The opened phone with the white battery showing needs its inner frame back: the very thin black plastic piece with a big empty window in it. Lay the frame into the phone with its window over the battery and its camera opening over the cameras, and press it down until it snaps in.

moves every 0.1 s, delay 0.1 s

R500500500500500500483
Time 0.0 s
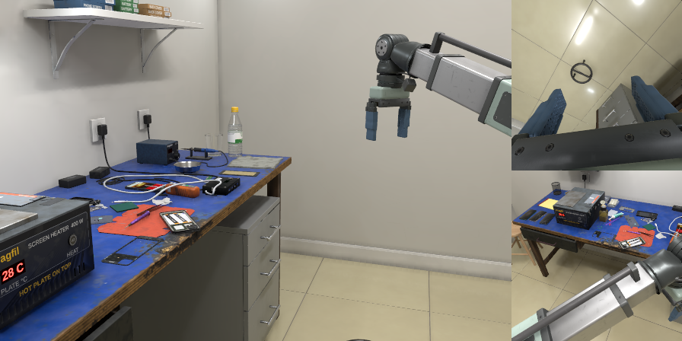C514 R583558565500600500410500456094e594509544

R496501499500501500500
R489502496500502500500
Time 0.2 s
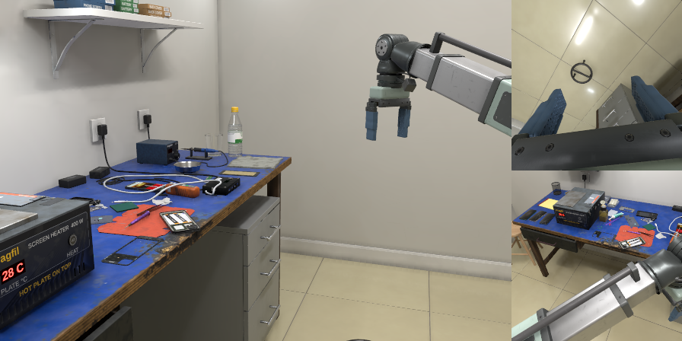C514 R583559565500600500410500457094e594509544

R478503492500504500500
R467504489500506500500
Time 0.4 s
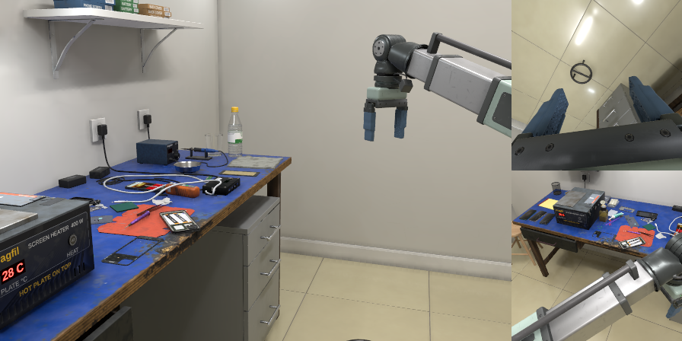C514 R579559563500600500409500459079e591509542

R456505486500507500500
R450506483500508500500
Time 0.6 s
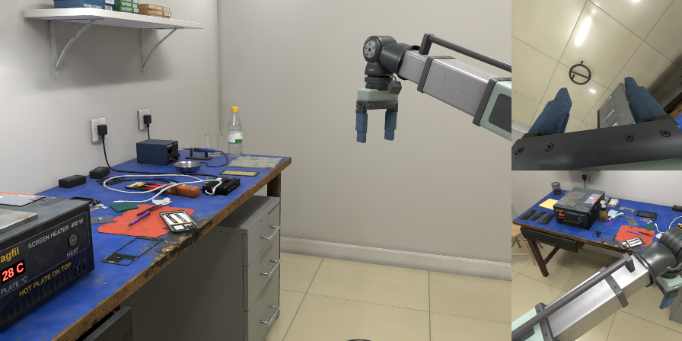C514 R570560561500600500407500463077e583510540

R446506481500508500500
R446506482500508501500
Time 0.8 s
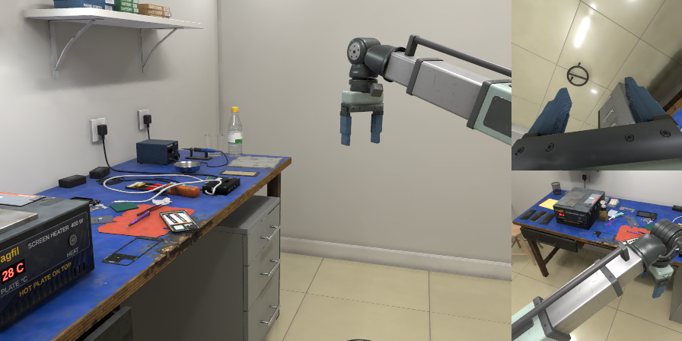C514 R559561557501600500405501469077e573511538

R445507482500508501500
R446507482500508501500
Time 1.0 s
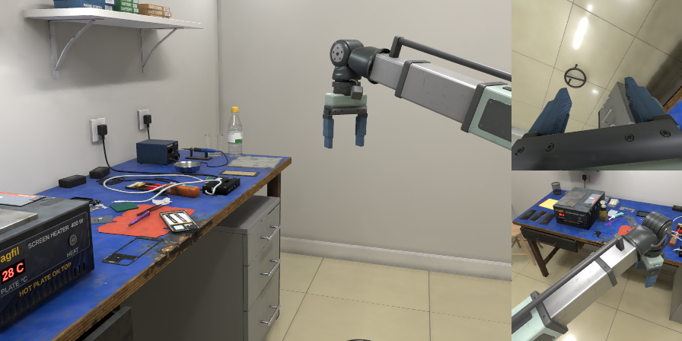C514 R548563553500600500403500475077e564512535

R445507481500508500500
R446506482500508500500
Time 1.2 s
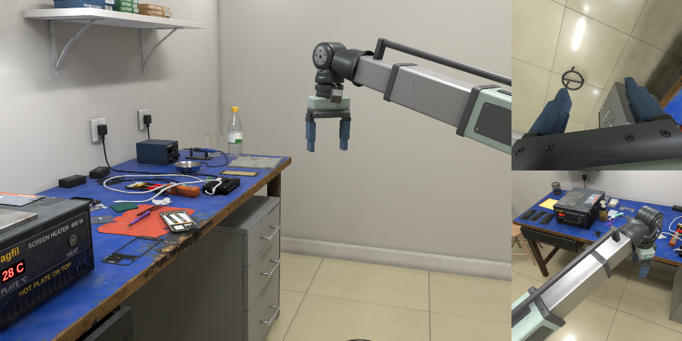C514 R537564550500600500402500480077e553513532

R445506482500508501500
R446507482500508501500
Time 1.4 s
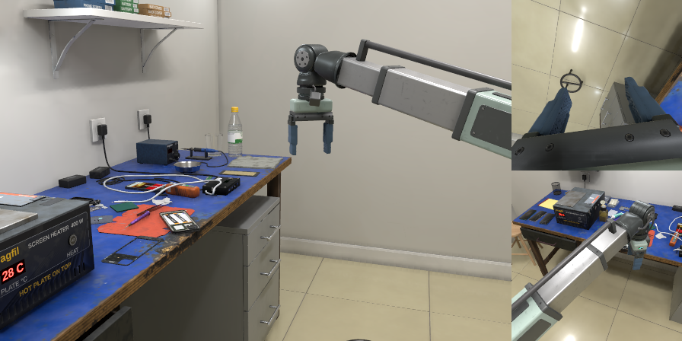C514 R526565546500600501401500486077e543514529

R446507481499508500500
R446506481499508500500
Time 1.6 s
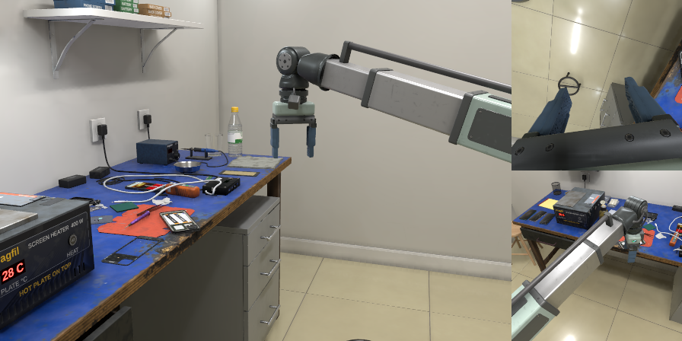C514 R514567542500600500400500492077e533515527

R446506482500508501500
R446507482500508501500
